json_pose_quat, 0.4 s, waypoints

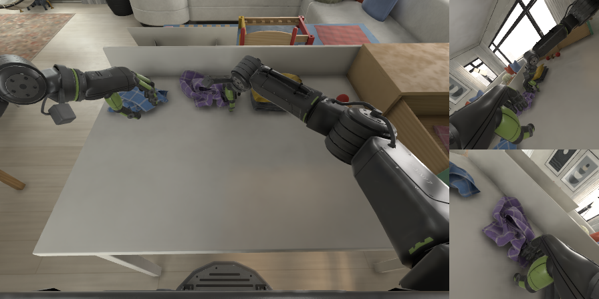R 670 -16 866, 3 1 -100, 97 23 3, 36, tips 15 22 125, 21 72 126, 4 73 126, -13 72 122, -28 74 109. L 480 197 1020, 22 -26 -94, -61 71 -34, 35, tips 15 -22 124, 21 -72 125, 4 -72 126, -12 -72 122, -28 -74 109. Base. Head 0 54. Camera 95 2 1376, 59 0 -81, 0 -100 0
{"right": {"position": [0.670, -0.016, 0.866], "rotation": [0.006, 0.622, 0.783, 0.013], "gripper": 0.036, "thumb": [0.015, 0.022, 0.125], "index": [0.021, 0.072, 0.126], "middle": [0.004, 0.073, 0.126], "ring": [-0.013, 0.072, 0.122], "little": [-0.028, 0.074, 0.109]}, "left": {"position": [0.480, 0.197, 1.020], "rotation": [0.061, -0.341, 0.924, -0.162], "gripper": 0.035, "thumb": [0.015, -0.022, 0.124], "index": [0.021, -0.072, 0.125], "middle": [0.004, -0.072, 0.126], "ring": [-0.012, -0.072, 0.122], "little": [-0.028, -0.074, 0.109]}, "base": [0.000, 0.000, 0.000], "head": [0.000, 0.942]}

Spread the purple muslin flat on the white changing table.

{"right": {"position": [0.670, -0.016, 0.862], "rotation": [0.006, 0.622, 0.783, 0.012], "gripper": 0.020, "thumb": [0.015, 0.030, 0.124], "index": [0.021, 0.063, 0.125], "middle": [0.004, 0.065, 0.125], "ring": [-0.013, 0.065, 0.122], "little": [-0.028, 0.067, 0.109]}, "left": {"position": [0.480, 0.197, 1.021], "rotation": [0.060, -0.345, 0.923, -0.160], "gripper": 0.036, "index": [0.020, -0.072, 0.125], "middle": [0.004, -0.072, 0.125]}}
